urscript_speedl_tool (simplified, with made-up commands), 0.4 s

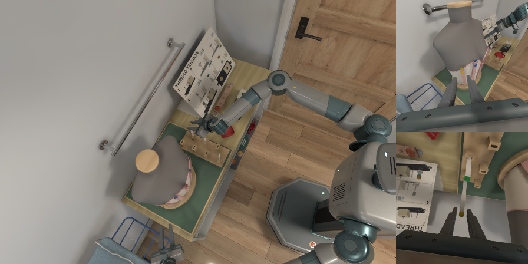R -204 1309 585, -64 69 34, -46 0 -89, 30. L -298 1205 31, -23 60 77, 95 -4 31, 30. Base. Camera 1571, -12 92 38, 99 13 0

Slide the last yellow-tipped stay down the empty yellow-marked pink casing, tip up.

right: speedl(in_tool([-0.001, 0.000, 0.001, 0.00, 0.00, 0.00]), a=5)
right: rq_move(255)
left: speedl(in_tool([0.000, 0.001, -0.001, 0.00, 0.00, 0.00]), a=5)
left: rq_move(195)
set_base([0.000, 0.000, 0.000])
